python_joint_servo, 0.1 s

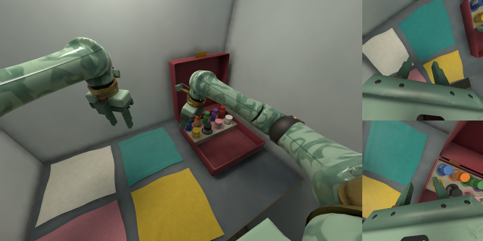R joints 60 43 -44 98 101 -114 39, 550 -250 154, 23 17 -96, 61 -79 0, 51. L joints 103 7 -87 71 128 -111 61, 544 -4 252, 6 -6 -100, -62 -78 1, 50. Torso joints 319. Camera 149 -37 565, 68 -32 -66, -43 -90 0
right.servo_j([1.051, 0.751, -0.775, 1.707, 1.771, -1.989, 0.681])
right.gripper.move(0.051)
left.servo_j([1.804, 0.129, -1.523, 1.244, 2.241, -1.929, 1.071])
left.gripper.move(0.050)
torso.move(0.319)

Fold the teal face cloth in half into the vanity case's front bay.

right.servo_j([1.084, 0.699, -0.813, 1.656, 1.811, -2.042, 0.595])
left.servo_j([1.743, 0.140, -1.496, 1.241, 2.164, -1.904, 0.927])
